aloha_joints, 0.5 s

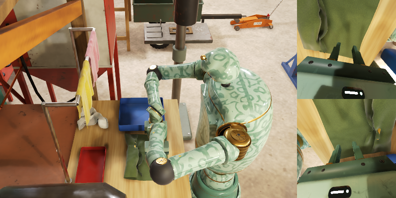R joints 82 20 -91 115 111 -111 41, 360 -30 59, 0 0 -100, 100 0 0, 36. L joints 102 30 -112 123 107 -84 28, 359 100 59, 0 0 -100, -100 0 0, 36. Torso joints 331. Base. Camera 403 972 1235, -1 -75 -66, -100 1 0
[1.783, 0.521, -1.959, 2.154, 1.868, -1.470, 0.494, 0.33, 1.436, 0.342, -1.583, 2.004, 1.934, -1.929, 0.716, 0.32, 0.331, 0.000, 0.000, 0.000]

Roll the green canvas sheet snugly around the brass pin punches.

[1.747, 0.513, -1.995, 2.235, 1.783, -1.453, 0.595, 0.29, 1.406, 0.341, -1.632, 2.085, 1.873, -1.909, 0.797, 0.29, 0.331, 0.000, 0.000, 0.000]
